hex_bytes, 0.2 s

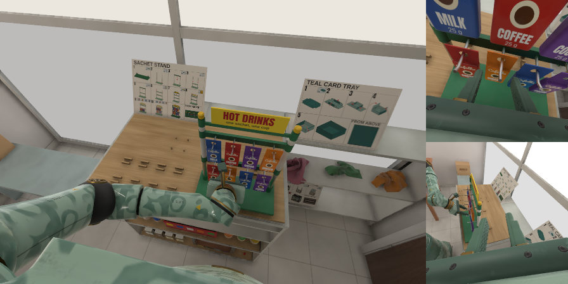R 467 189 279, -74 40 54, 40 -39 83, 31. L 55 611 339, 16 64 75, 98 0 -21, 51. Base. Head 12 50. Camera 774, 0 77 64, 100 0 0

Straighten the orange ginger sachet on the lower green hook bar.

800800800800800800B6C807801813800800800895800800800800800
